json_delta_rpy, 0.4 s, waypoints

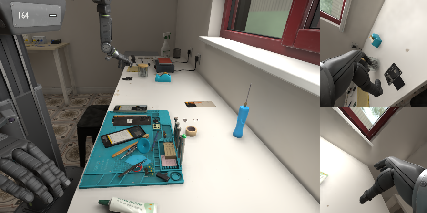R 429 -404 941, 54 -8 -84, 83 -12 55, 81, tips 13 -10 103, 18 89 104, 3 90 105, -11 90 102, -24 88 86. L 132 651 834, 2 36 -93, -96 -27 -13, 32, tips 13 -9 92, 13 -70 92, 5 -36 62, -8 -34 55, -18 -33 50. Base. Camera 638 -551 1180, -18 87 -45, 98 21 2

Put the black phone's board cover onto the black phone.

{"right": {"position": {"x": 0.1, "y": 0.1, "z": -0.4}}, "left": {"position": {"x": 5.9, "y": 34.1, "z": -68.9}, "rotation": {"roll": -22.3, "pitch": 3.2, "yaw": -0.7}, "grip": 0.40, "thumb": {"thumb_x": 0.0, "thumb_y": 0.0, "thumb_z": -0.2}, "index": {"index_x": 0.1, "index_y": 0.0, "index_z": -0.2}, "middle": {"middle_x": 0.0, "middle_y": -0.1, "middle_z": -0.2}, "ring": {"ring_x": 0.0, "ring_y": -0.1, "ring_z": 0.0}, "little": {"little_x": 0.4, "little_y": -0.4, "little_z": -0.6}}, "base": {"forward": -0.1, "left": 0.0, "turn_left": 0.0}}
